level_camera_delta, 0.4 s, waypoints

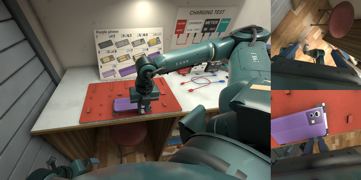R 34 390 308, 0 100 -1, 99 0 15, 19. L -220 600 122, 24 92 31, 72 -38 58, 110. Base. Head -37 42. Camera 1288, 0 67 75, 100 0 0

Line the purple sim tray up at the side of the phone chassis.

R502490481501500501501 L500500500 B500500500 E500500
